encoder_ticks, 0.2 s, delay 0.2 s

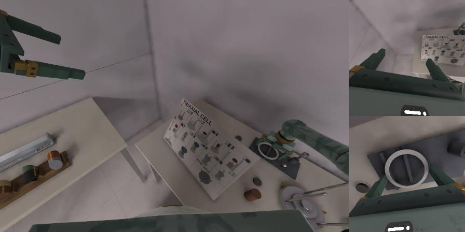R joints 34 59 -49 56 95 -78 -117, 397 -566 877, -1 0 -100, -76 -65 1, 110. L joints 79 71 -32 133 -117 93 -25, 396 230 1412, 69 -45 -57, -71 -59 -40, 110. Torso joints 474. Base. Camera 108 -4 1511, 68 -3 -73, -4 -100 0
2440,2714,1487,2689,3133,1158,712,110,2946,2851,1689,3567,720,3106,1758,110,474,0,0,2048

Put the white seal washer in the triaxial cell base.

2439,2715,1487,2691,3133,1158,713,71,2946,2851,1689,3567,720,3106,1758,110,474,0,0,2048
